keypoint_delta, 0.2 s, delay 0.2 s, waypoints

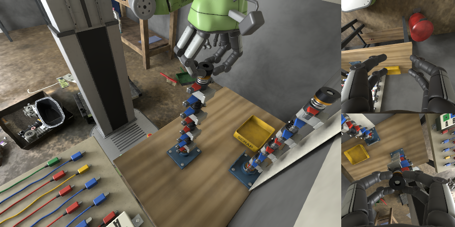R 83 191 292, 0 100 0, -94 0 -34, 17, tips 18 -18 131, 18 16 130, -18 15 130, -18 -16 131. L 228 346 771, 22 89 -39, 86 0 51, 50, tips 19 33 147, 18 -33 147, -18 -33 147, -18 33 147. Base. Camera 1285, 4 75 66, 100 -5 0

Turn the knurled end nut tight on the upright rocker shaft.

R499501501486499492515499507t500503497i500495497m500495497r500506496 L499499500496501497504501502t500500500i500500500m500500500r500500500 B501500500
